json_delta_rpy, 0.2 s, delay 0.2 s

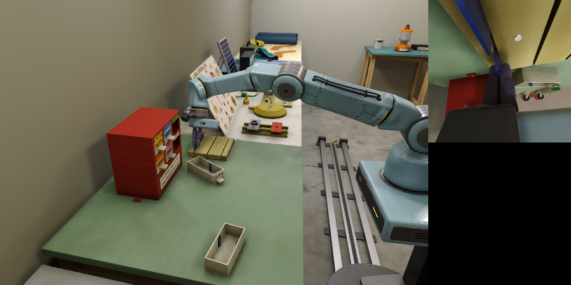R 758 -78 43, 3 42 -91, -100 7 1, 2. Base. Camera 522 917 552, 15 -88 -45, -99 -16 -1

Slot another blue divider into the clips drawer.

{"arm": {"position": {"x": -0.2, "y": 0.1, "z": 2.9}, "grip": 0.00}}
